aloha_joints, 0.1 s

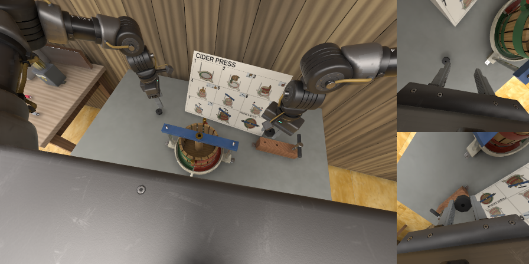R joints 98 31 -113 125 -71 -5 -145, 420 -213 979, 0 -1 -100, 56 83 -1, 36. L joints 96 35 -119 97 -59 5 -99, 528 259 941, -1 -11 -99, -94 -33 5, 56. Torso joints 822. Base. Camera 113 11 1497, 45 8 -89, 17 -99 0
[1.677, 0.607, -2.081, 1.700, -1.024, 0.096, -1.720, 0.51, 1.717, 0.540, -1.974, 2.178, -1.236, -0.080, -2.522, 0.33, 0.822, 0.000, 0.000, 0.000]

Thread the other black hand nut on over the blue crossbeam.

[1.596, 0.576, -2.121, 1.534, -0.992, 0.077, -1.743, 0.51, 1.766, 0.364, -1.973, 2.188, -1.203, -0.038, -2.495, 0.00, 0.819, 0.000, 0.000, 0.000]
